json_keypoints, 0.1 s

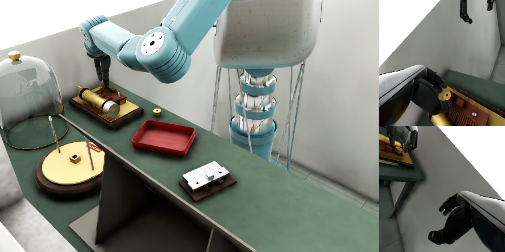R 323 -89 95, 0 0 -100, 100 0 0, 55, tips 15 12 124, 21 82 126, 4 82 125. L 467 197 84, 0 2 -100, -56 83 1, 31, tips 15 -23 124, 23 -70 125, 6 -70 125. Base. Camera -24 1139 617, 19 -80 -57, -98 -22 -1
{"right": {"points": [322.7, -88.9, 214.7, 285.3, -89.0, 94.7, 360.0, -89.0, 94.7], "thumb": [15.2, 12.1, 124.2], "index": [21.1, 81.8, 125.6], "middle": [4.2, 82.0, 125.4]}, "left": {"points": [467.1, 194.9, 203.7, 452.6, 218.2, 84.0, 481.6, 175.7, 83.3], "thumb": [14.8, -23.4, 123.9], "index": [23.4, -70.1, 125.3], "middle": [5.8, -69.7, 124.7]}, "base": [0.0, 0.0, 0.000]}

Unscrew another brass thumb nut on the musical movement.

{"right": {"points": [322.8, -89.0, 214.7, 285.1, -89.0, 94.7, 360.4, -89.0, 94.7], "thumb": [15.3, 11.4, 124.4], "index": [21.1, 82.6, 125.7], "middle": [4.2, 82.2, 125.4]}, "left": {"points": [468.8, 195.3, 203.9, 464.3, 221.2, 84.1, 471.7, 170.5, 83.8], "thumb": [14.9, -24.0, 123.8], "index": [23.4, -70.2, 125.3]}}
